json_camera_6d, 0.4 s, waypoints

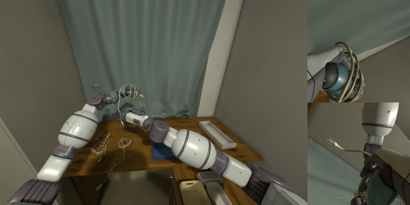R -133 34 666, -19 -55 81, -97 -3 -25, 35, tips 23 20 140, 23 96 142, 9 54 93. L -103 -72 643, 95 -3 -31, -28 38 -88, 0, tips 14 -50 154, 30 -59 154, 6 -64 155. Base. Head 0 23. Camera 769, 0 -92 -39
{"right": {"position": [-0.133, 0.034, 0.666], "rotation": [-0.159, 0.833, 0.529, -0.968, -0.026, -0.250], "gripper": 0.035, "thumb": [0.023, 0.020, 0.140], "index": [0.023, 0.096, 0.142], "middle": [0.009, 0.054, 0.093]}, "left": {"position": [-0.103, -0.072, 0.643], "rotation": [-0.140, -0.926, -0.351, -0.282, 0.377, -0.882], "gripper": 0.000, "thumb": [0.014, -0.050, 0.154], "index": [0.030, -0.059, 0.154], "middle": [0.006, -0.064, 0.155]}, "base": [0.000, 0.000, 0.000], "head": [-0.001, 0.398]}

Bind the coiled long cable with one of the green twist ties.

{"right": {"position": [-0.145, 0.012, 0.710], "rotation": [-0.159, 0.833, 0.529, -0.968, -0.026, -0.250], "gripper": 0.035, "thumb": [0.023, 0.020, 0.140], "index": [0.023, 0.096, 0.141], "middle": [0.009, 0.054, 0.093]}, "left": {"position": [-0.103, -0.072, 0.643], "rotation": [-0.140, -0.926, -0.351, -0.282, 0.377, -0.882], "gripper": 0.000, "thumb": [0.023, -0.067, 0.149], "index": [0.029, -0.051, 0.150], "middle": [0.006, -0.057, 0.152]}, "base": [0.000, 0.000, 0.000], "head": [-0.001, 0.399]}
